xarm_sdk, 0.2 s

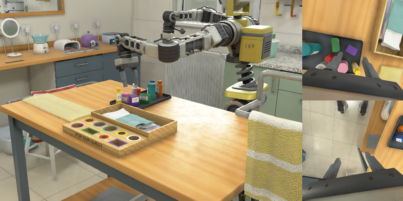R 429 25 183, 0 1 -100, -31 95 1, 75. L 352 478 115, -30 10 -95, 15 99 6, 60. Base. Camera -643 1752 553, 54 -78 -31, -82 -57 1
right.set_servo_cartesian([428.9, 24.7, 182.7, 179.7, 0.1, -162.2])
right.set_gripper_position(579)
left.set_servo_cartesian([352.0, 478.4, 114.6, 176.5, -18.1, 172.7])
left.set_gripper_position(466)
base.move(0.0, 0.0, 0.0)

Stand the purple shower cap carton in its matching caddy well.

left.set_servo_cartesian([340.2, 480.5, 104.2, 177.0, -23.6, 167.0])
left.set_gripper_position(443)
